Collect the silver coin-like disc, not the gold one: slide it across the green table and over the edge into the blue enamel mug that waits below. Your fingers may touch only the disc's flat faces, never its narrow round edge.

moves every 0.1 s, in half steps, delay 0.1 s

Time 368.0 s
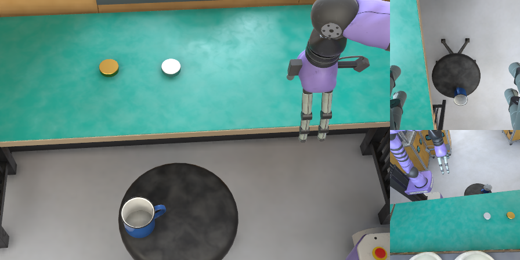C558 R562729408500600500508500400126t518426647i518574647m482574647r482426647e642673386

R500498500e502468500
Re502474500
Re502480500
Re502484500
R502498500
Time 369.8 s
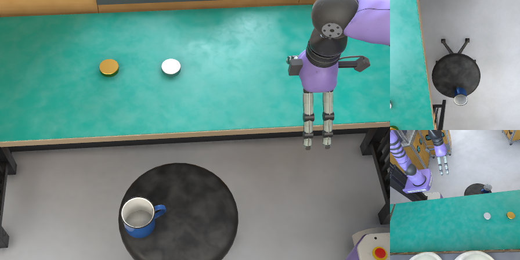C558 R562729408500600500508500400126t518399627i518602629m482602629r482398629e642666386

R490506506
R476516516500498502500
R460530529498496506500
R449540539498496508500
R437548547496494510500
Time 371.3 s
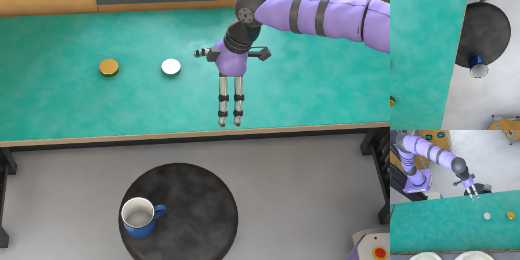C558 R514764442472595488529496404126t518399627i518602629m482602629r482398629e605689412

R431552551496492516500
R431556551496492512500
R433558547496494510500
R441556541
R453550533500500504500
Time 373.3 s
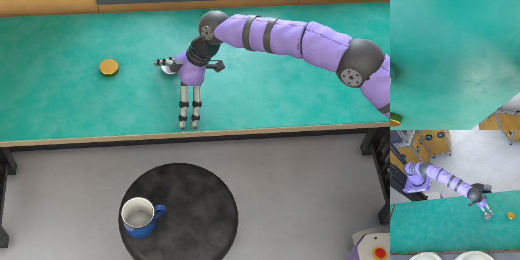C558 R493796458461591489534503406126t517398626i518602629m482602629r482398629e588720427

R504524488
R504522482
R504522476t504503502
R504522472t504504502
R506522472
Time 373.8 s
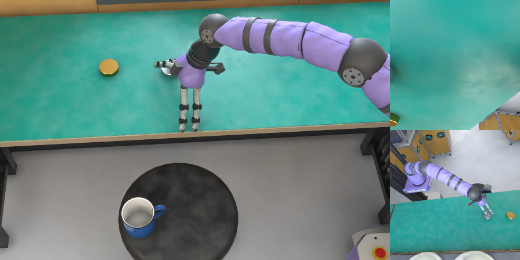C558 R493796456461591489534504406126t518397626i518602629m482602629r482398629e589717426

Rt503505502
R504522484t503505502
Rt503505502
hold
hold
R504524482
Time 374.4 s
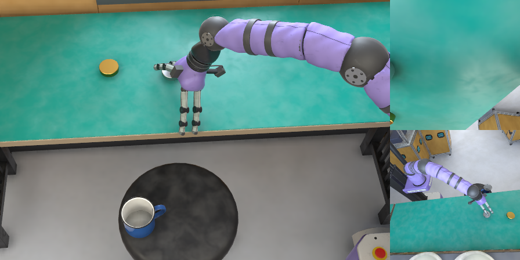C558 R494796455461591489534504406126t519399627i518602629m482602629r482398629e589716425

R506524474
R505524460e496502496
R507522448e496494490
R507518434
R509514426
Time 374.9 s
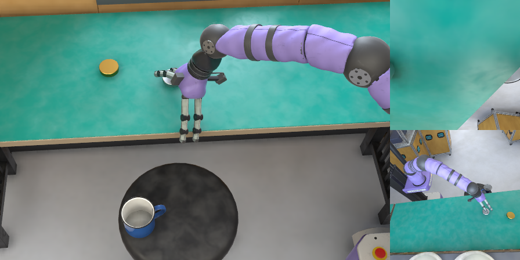C558 R495795446461591489534504406126t519399627i518602629m482602629r482398629e590710420

R509512416
R509508414t501504502
R509506414
R509504416
R507504422t500503502
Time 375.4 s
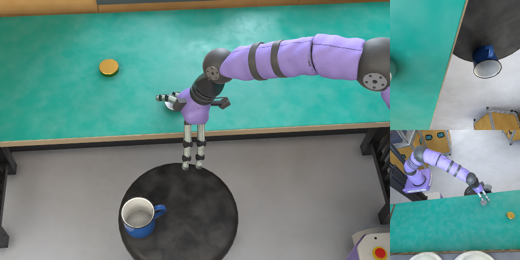C558 R497794425462592487534501406126t520400627i518602629m482602629r482398629e592701411

R505506432
R505506444
R505506454t500502502
R503508468
R502506478
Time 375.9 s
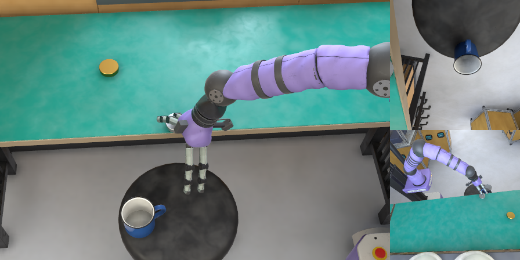C558 R498794413462591486534500406126t519399627i518602629m482602629r482398629e592697405

R502504484t500503502
R502500490
R500492494
R500482498
R500474500
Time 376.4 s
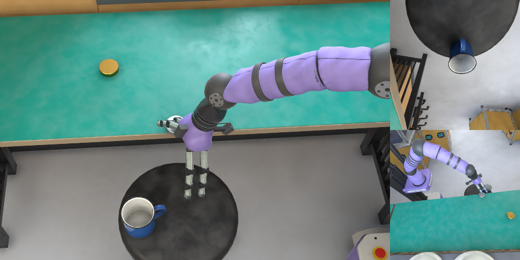C558 R498793410463592484535498406126t519401628i518602629m482602629r482398629e593696404

R500472500t500499500
R500482500t500498499
hold
Rt500499499
Rt500499499
hold
R504508508
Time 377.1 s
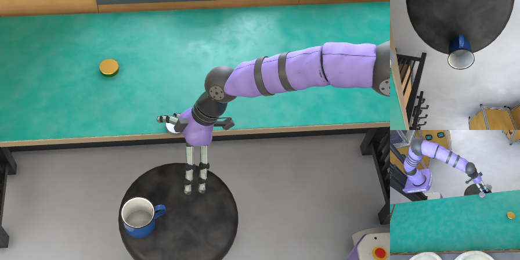C558 R498789411463591483534497406126t519399627i518602629m482602629r482398629e594695404

R510518516e500502506
R508532514e494508506
R504540506e490514508
R502538502e490516508
R504534498e490514506
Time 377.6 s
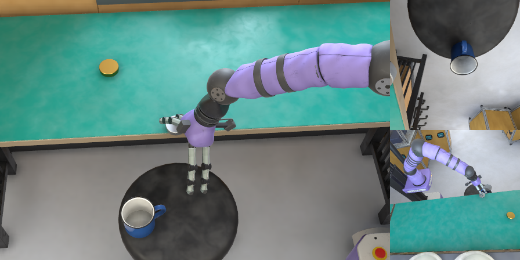C558 R499794413462591485534499406126t517398627i518602629m482602629r482398629e593697405

R502532496
R502528492
R502524486t503502501
R504522482
R504522480t504503502
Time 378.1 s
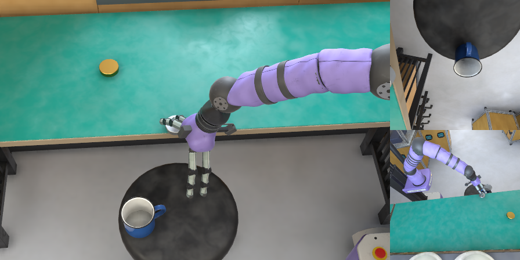C558 R499796413461591489534503406126t517397626i518602629m482602629r482398629e593696403

R504520478t504504502
R504512482
R504500488
R504486492t503504502
R502474496
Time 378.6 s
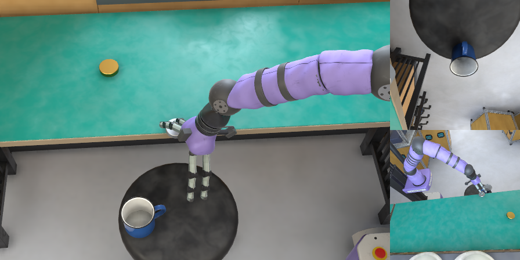C558 R499795410462592487535501406126t519399627i518602629m482602629r482398629e593695402

R500470500
R500472500t499499500
Rt498498499
R500494500
hold
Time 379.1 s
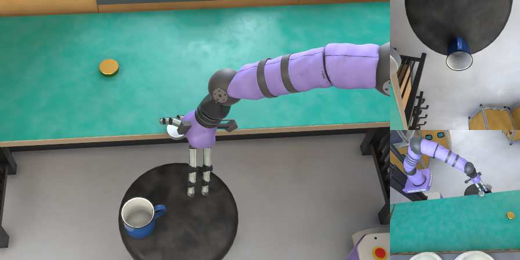C558 R500789409463591483534497406126t520400628i518602629m482602629r482398629e595694403

hold
R500502502506500502500t499503503i500497502m500497502r500503502
R498504506514500504500t499509507i500490505m500490505r500510505
R496504506518500506500t500512510i500487508m500487508r500513508
R498504506522502508500t500512510i500488508m500488508r500512508
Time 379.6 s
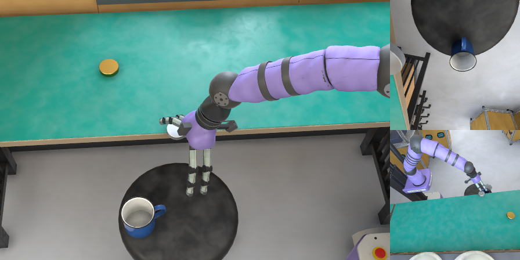C558 R499790411461592491535505406126t518407634i518594634m482594634r482406634e595693400

R498504506524502508500t500511509i500488509m500488509r500512509
R498504504526502508500t500512507i500487508m500487508r500513508
R498506506530502510500t500512507i500486508m500486508r500514508
R498504506532502509500t500510504i500486505m500486505r500514505
R498506506532504509500t500507503i500489503m500489503r500511503
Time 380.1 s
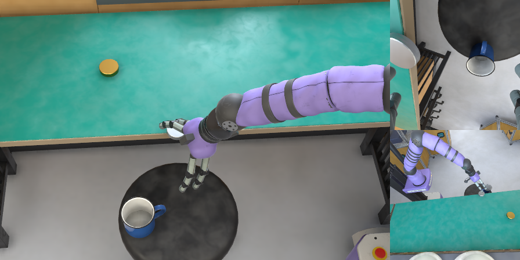C558 R498791413453587515531532411126t518425646i518575645m482575645r482425645e595690386

R496506506534504509500t500506501i500490501m500490501r500510501
R496506504536502509500i500489500m500489500r500511500
R498506504536502511500t500505500i500487500m500487500r500513500
R498506506536504511500t500507500i500488500m500488500r500512500
R498508506536504511500t500510500i500487500m500487500r500513500
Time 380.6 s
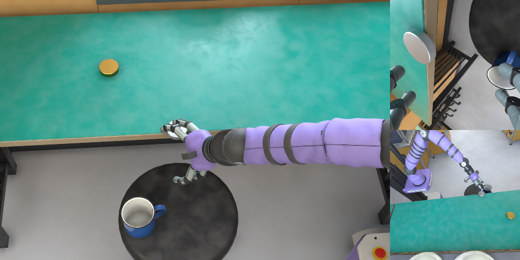C558 R497792416446573542525562425107t518434647i518557646m482557646r482443646e591698359

R496508506538504511500t500510500i500487500m500487500r500513500
R496506506538504511500t500509499i500487500m500487500r500513500
R496506506538502511500t500509499i500487500m500487500r500513500
R498508508536504511500t500509500i500488500m500488500r500512500
R498508508536504511500t500510500i500495500m500495500r500505500
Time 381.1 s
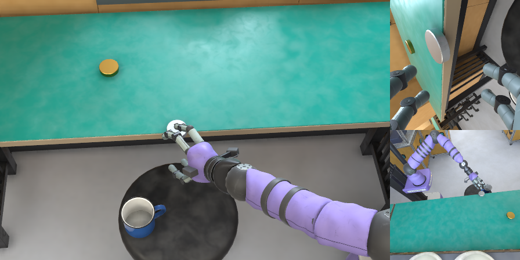C558 R496794418442549565516585450073t518449646i518538646m482538646r482462646e589726329

R496508506536502511500t500511500i500495500m500495500r500505500
R496508508534502509500t500511500i500497500m500497500r500503500
R498508508532504509500t500511500
R498508510530502510500t500505500i500491499m500491499r500509499
R496508508528502510500t500501500i500499500m500499500r500501500
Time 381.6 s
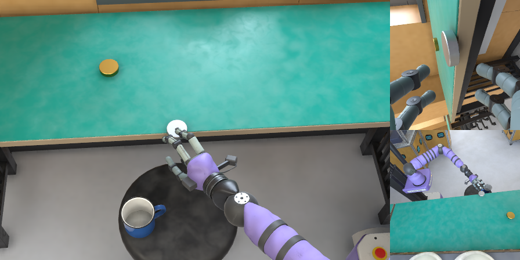C558 R495795420440521577507597478052t518465646i518532646m482532646r482468646e593763317

R498508510526502508500t500502500i500497500m500497500r500503500
R498508508524502508500i500503501m500503501r500497501
R498506508520502508500
R496506508516500506500
R498504506510500502500e508546516
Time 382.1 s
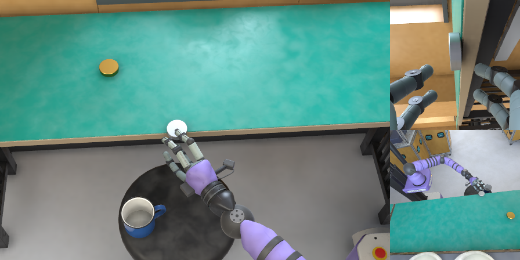C558 R494796423440501580500600498050t518467646i518532647m482532647r482468647e597789321

hold
hold
hold
R500500504t500502501i500497500m500497500r500503500
R500500510t500508501i500491500m500491500r500509500
R500500514t500512500i500487500m500487500r500513500
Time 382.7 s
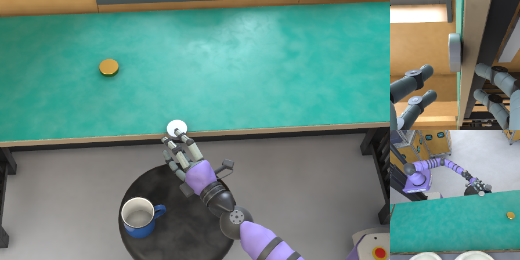C558 R494796423440500580500600500048t518468647i518531647m482531647r482469647e597791322

R500498514t500513500i500487500m500487500r500513500
R500498514t500514500i500487500m500487500r500513500
R498500512t500507499i500494499m500494499r500506499
Rt500505498i500492497m500492497r500508497
Rt500508496i500487495m500487495r500513495
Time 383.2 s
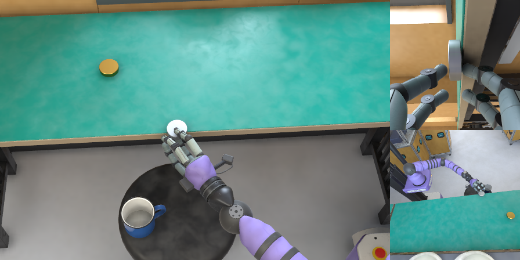C558 R494796426440500580500600500014t518485647i518515646m482515647r482485647e596791324

Rt500511496i500484494m500484494r500516494
hold
hold
Rm500493497r500507497
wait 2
R502496492
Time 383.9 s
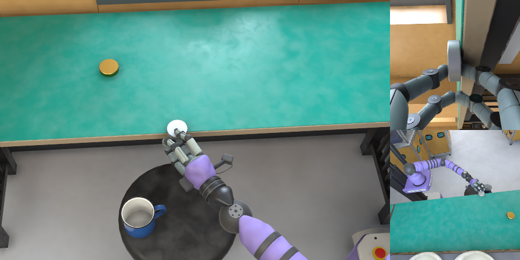C558 R494796427440500580500600500009t518487646i518513645m482506643r482494643e596791324

R504494478
R503494458494500500500t500505498i500490497m500497499r500503499
R505496446486500500500t500503499i500494499m500501501r500499501
R505492440476500498500t500504499i500493498m500499500r500501500
R505492444466502497500t500505498i500491497m500497499r500503499
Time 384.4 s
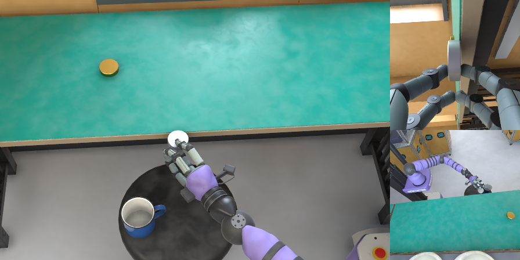C558 R495795415440508580500599490010t518487646i518513646m482507644r482493644e598781316

R503490450462502495500t500507497i500489496m500495498r500505498
R501492454462500495500t500508496i500488495m500494497r500506497
R499492460462500497500t500509496i500486494m500493496r500507496
R497492464462500495500m500492496r500508496
R489494468460500495500
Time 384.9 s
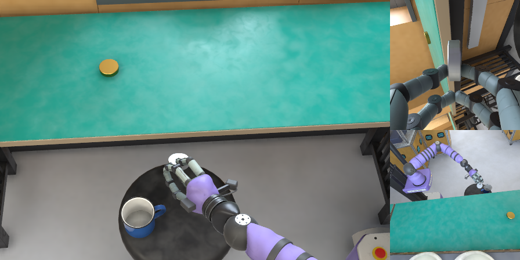C558 R495794403442538572504589455009t518487646i518512646m482506644r482494644e597744314

R484496470460502497500m500493497r500507497
R478498476462502495500
R474500480462500495500e477414570
R472504488462500497500
R474512492462500497500
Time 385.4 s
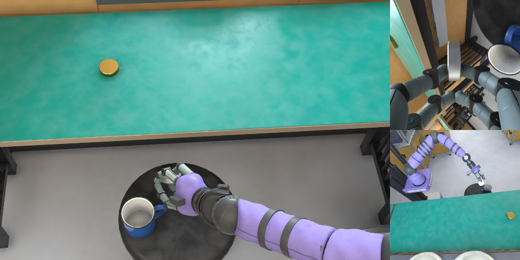C558 R489796396444563554506568427009t518487646i518512646m482506644r482494644e591719330

R474518496460500495500
R474520498460500495500
R474522498462500497500
R476526500462500497500
R474530502460500497500
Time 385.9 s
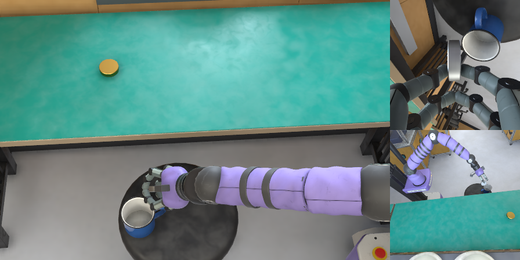C558 R482802395447580528507537407009t518487646i518512646m482506644r482494644e583709357

R474534504460500497500
R472538504462498497500
R472542504464498497500
R476538504470500496500
R484530502480500498500e483536540
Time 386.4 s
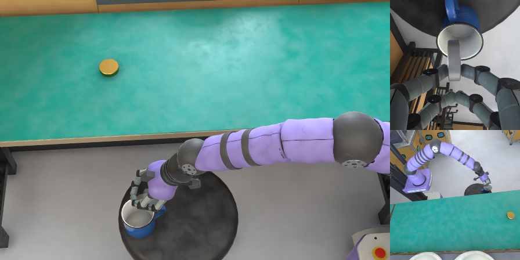C558 R474812395450586500508504400009t518487646i518512646m482506644r482494644e576716382

R492516500490500498500
hold
hold
hold
R502502500
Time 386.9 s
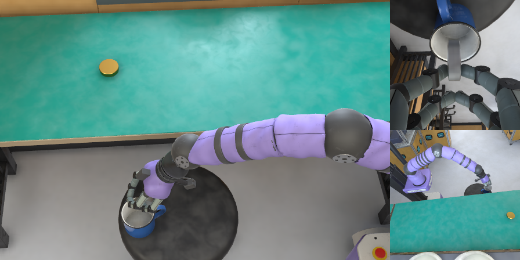C558 R473814395450587496508500400009t518487646i518512646m482506644r482494644e575718384

hold
R496506500
R488518498
R482532498
R480542498
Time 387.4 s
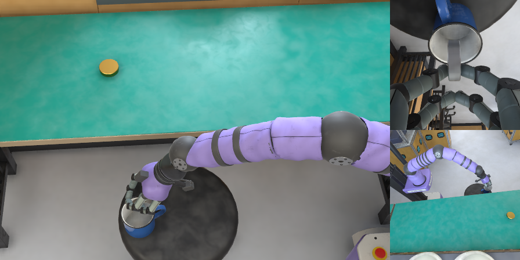C558 R471818395451587496508500400009t518487646i518512646m482506644r482494644e573723384

R482546500
R490544500
R498534500
R500524500
R500514500
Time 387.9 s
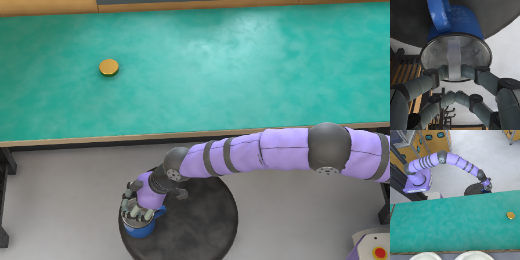C558 R468829395450587496508500400009t518487646i518512646m482506644r482494644e570733385

hold
hold
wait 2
Rt500506498i500489496m500495498r500505498
R500496500t500502499i500496498m500498499r500502499
R500490500t500499500i500501500m500501500r500499500
